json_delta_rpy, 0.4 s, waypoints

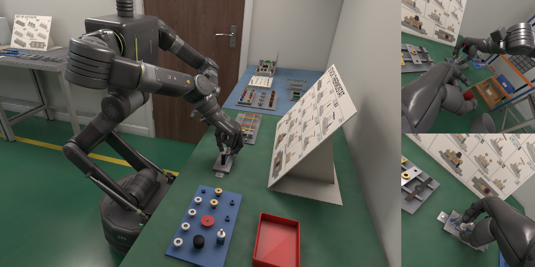R 510 -271 35, 1 -5 -100, 100 -2 1, 21, tips 15 28 125, 24 63 125, 6 64 126, -10 41 59, -22 40 54. L 368 -153 69, -42 -88 -21, -90 43 0, 19, tips 15 -23 125, 15 -71 125, 6 -44 74, -10 -40 66, -21 -39 60. Base. Camera 628 -962 491, -25 83 -50, 95 30 1

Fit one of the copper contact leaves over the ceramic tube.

{"right": {"position": {"x": 0.3, "y": 0.4, "z": 55.4}, "rotation": {"roll": 3.1, "pitch": 0.8, "yaw": 0.0}, "grip": 0.28, "thumb": {"thumb_x": 0.0, "thumb_y": -1.7, "thumb_z": 0.0}, "index": {"index_x": 0.0, "index_y": 3.9, "index_z": 0.0}, "middle": {"middle_x": 0.0, "middle_y": 3.6, "middle_z": -1.0}, "ring": {"ring_x": 0.1, "ring_y": -1.2, "ring_z": 6.7}, "little": {"little_x": -0.1, "little_y": -0.1, "little_z": 5.0}}, "left": {"position": {"x": -0.3, "y": -0.1, "z": 0.1}, "grip": 0.21, "thumb": {"thumb_x": -0.1, "thumb_y": -0.1, "thumb_z": 0.0}, "index": {"index_x": -0.7, "index_y": -0.2, "index_z": 0.1}, "middle": {"middle_x": -0.1, "middle_y": 0.0, "middle_z": 0.6}, "ring": {"ring_x": 0.0, "ring_y": -0.7, "ring_z": -0.4}, "little": {"little_x": 0.2, "little_y": 0.0, "little_z": 0.3}}, "base": {"forward": -0.1, "left": 0.1, "turn_left": 0.0}}
